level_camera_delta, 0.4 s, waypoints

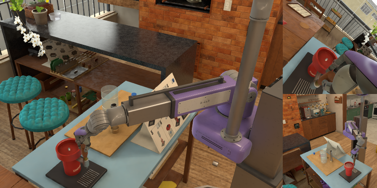R -249 877 909, 1 100 -1, -77 1 64, 19, tips 17 31 121, 21 65 123, 3 66 123, -13 58 120, -28 60 108. Base. Camera 1096, 0 54 84, 100 -1 0

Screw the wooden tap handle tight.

R500499502502587499485t500519493i499485496m501490496r500501500l500501500 B500500500
